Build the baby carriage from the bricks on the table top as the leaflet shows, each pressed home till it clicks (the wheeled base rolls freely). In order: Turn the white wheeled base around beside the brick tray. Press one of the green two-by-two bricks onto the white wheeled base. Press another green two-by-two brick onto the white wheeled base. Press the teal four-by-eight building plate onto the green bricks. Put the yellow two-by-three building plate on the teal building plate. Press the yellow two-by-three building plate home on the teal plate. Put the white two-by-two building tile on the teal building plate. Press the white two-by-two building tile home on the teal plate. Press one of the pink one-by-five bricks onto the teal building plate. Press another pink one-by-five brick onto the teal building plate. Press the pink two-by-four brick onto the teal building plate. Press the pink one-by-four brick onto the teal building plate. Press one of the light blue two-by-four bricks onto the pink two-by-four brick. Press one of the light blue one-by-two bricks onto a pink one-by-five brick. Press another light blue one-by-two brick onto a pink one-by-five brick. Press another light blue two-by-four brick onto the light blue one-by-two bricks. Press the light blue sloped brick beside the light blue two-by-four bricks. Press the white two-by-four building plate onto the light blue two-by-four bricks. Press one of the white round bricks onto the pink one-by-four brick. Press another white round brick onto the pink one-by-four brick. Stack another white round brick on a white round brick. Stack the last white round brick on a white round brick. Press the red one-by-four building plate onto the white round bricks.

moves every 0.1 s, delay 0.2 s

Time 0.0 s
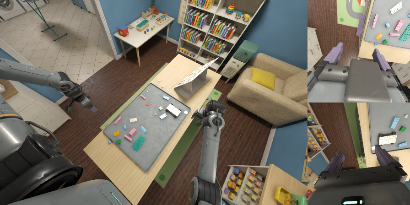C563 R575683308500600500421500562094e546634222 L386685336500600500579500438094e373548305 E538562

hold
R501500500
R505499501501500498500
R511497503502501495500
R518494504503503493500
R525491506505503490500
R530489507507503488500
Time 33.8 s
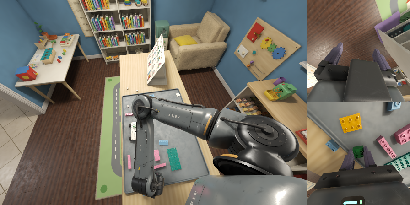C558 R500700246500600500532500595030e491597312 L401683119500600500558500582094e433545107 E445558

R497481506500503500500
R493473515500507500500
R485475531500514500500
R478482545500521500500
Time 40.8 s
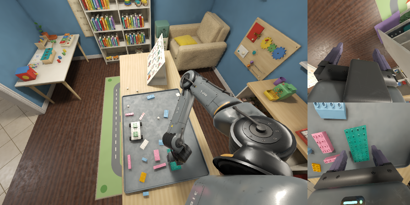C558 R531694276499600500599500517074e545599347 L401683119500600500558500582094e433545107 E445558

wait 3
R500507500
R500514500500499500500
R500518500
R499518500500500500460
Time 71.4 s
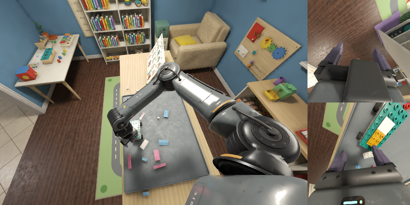C558 R463683296500600500552500586092e513584339 L401683119500600500558500582094e433545107 E445558

R495514456500462500500
R497521461500466499500
R497522469500473500500 L500500500
R498517481499484500500
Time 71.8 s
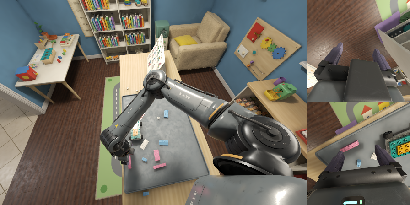C558 R460689277500600501497499600092e500586328 L401683119500600500558500582094e433545107 E445558

R499510492500493500500
hold
hold
hold
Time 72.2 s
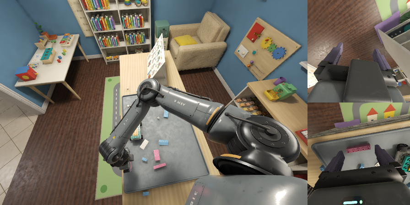C558 R460694272500600501481499598092e497589323 L401683119500600500558500582094e433545107 E445558

R500500500
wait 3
R500505500
R500511499
R501514499
R501515500500500500460
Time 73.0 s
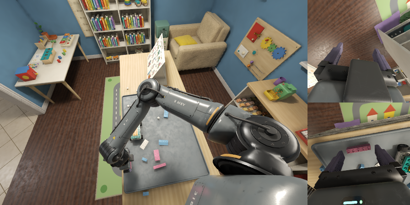C558 R460696272500600500481500598092e497590323 L401683119500600500558500582094e433545107 E445558

R500510500500500500460
R500505500500500500460
hold
hold
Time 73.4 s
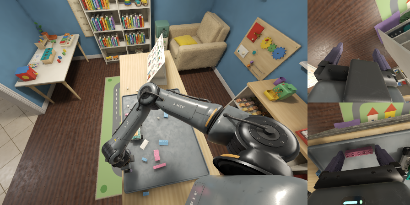C558 R460701271500600500481500598092e497593322 L401683119500600500558500582094e433545107 E445558

R500500500500500500460
R500500500500500500490
R500500500500500500490
R500500500500500500490
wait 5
R500496500
R500491502
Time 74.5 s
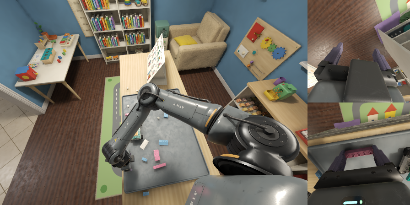C558 R460701271500600500481500598078e497593322 L401683119500600500558500582094e433545107 E445558

R500480511
R500469523500501500500
R500461541
R501459555500502499500
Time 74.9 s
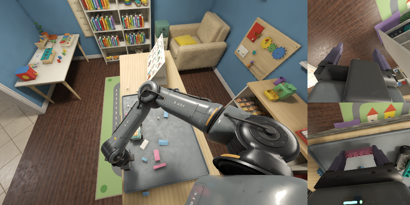C558 R460694275500600500481500598078e499587327 L401683119500600500558500582094e433545108 E445558

R501468563499502499500
R501480564499502500500e532477527
R501496559500502500500
R500508549501502500500
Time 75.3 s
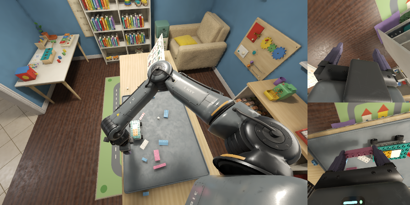C558 R460679299500600500484500599078e513575341 L401683119500600500558500582094e433545107 E445558

R500512532
R500509516
R500504506
hold
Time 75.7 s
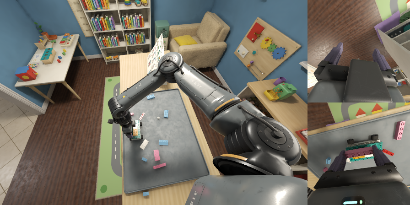C558 R461682318500600500486500599078e518575344 L401683119500600500558500582094e433545107 E445558

hold
hold
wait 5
R500504500500501500500
R500507499
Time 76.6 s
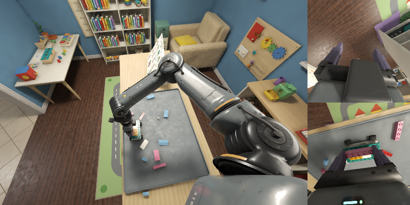C558 R461682318500600500486500599078e518575344 L401683119500600500558500582094e433545107 E445558

R501507499
R501505500
hold
R501502500
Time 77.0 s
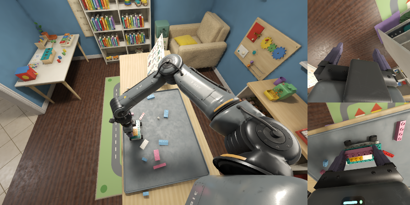C558 R461685318500600500487500599078e518577343 L401683119500600500558500582094e433545108 E445558

hold
R501502500
R501504500
R502506499
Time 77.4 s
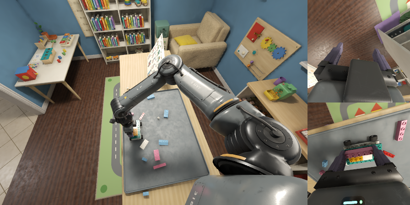C558 R461686318500600500487500599078e518577343 L401683119500600500558500582094e433545107 E445558

hold
R502505499499500499500
hold
hold
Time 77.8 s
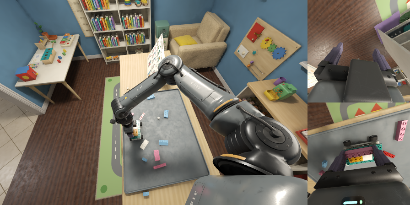C558 R461686318500600500487500599078e518577343 L401683119500600500558500582094e433545107 E445558

R502505499500500500500
hold
R502508499
R503510499
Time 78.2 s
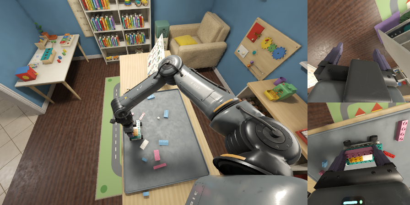C558 R461686318500600500487500599078e518577343 L401683119500600500558500582094e433545107 E445558

R503508498
hold
hold
hold
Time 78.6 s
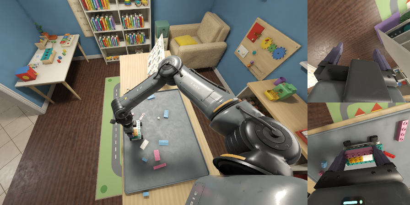C557 R461687318500600500487500599078e518578343 L401683119500600500558500582094e433545107 E445558

hold
R502505499500500500510
R501502500500500500506
R500501500
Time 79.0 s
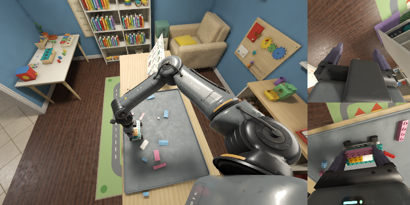C557 R461687318500600500487500599078e518578343 L401683119500600500558500582094e433545107 E445558

hold
hold
hold
hold
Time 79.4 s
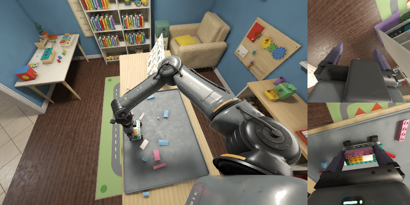C558 R461687318500600500487500599084e518578343 L401683119500600500558500582094e433545108 E445558

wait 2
R500496500
R501490500
R503484498
R507482492500499500460
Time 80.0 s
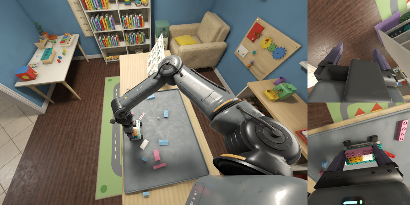C558 R461685318500600500487500599084e518577344 L401683119500600500558500582094e433545107 E445558

R517488480500498500460
R528496468500498500460e507496504
R537500458500497500460e506500503
R542501453500497499464
